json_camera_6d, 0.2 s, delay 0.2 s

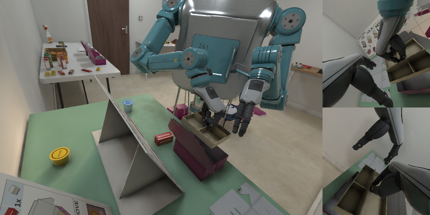R 156 62 499, -9 85 51, 54 47 -70, 0, tips 15 39 124, 17 52 126, 7 44 67. L 248 47 468, -9 90 42, 50 -32 80, 96, tips 15 12 123, 21 -106 124, 4 -106 125. Base. Camera 465, 10 -85 -51
{"right": {"position": [0.156, 0.062, 0.499], "rotation": [0.839, -0.211, 0.501, 0.536, 0.474, -0.698], "gripper": 0.000, "thumb": [0.015, 0.039, 0.124], "index": [0.017, 0.052, 0.126], "middle": [0.007, 0.044, 0.067]}, "left": {"position": [0.248, 0.047, 0.468], "rotation": [-0.860, -0.285, 0.423, 0.502, -0.322, 0.803], "gripper": 0.096, "thumb": [0.015, 0.012, 0.123], "index": [0.021, -0.106, 0.124], "middle": [0.004, -0.106, 0.125]}, "base": [0.000, 0.000, 0.000]}

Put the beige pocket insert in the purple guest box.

{"right": {"position": [0.151, 0.124, 0.536], "rotation": [0.838, -0.211, 0.503, 0.538, 0.468, -0.701], "gripper": 0.000, "thumb": [0.017, 0.046, 0.122], "index": [0.018, 0.046, 0.123], "middle": [0.007, 0.044, 0.067]}, "left": {"position": [0.248, 0.047, 0.468], "rotation": [-0.860, -0.286, 0.423, 0.502, -0.322, 0.803], "gripper": 0.096, "thumb": [0.015, 0.012, 0.123], "index": [0.021, -0.106, 0.124], "middle": [0.004, -0.106, 0.125]}, "base": [0.000, 0.000, 0.000]}
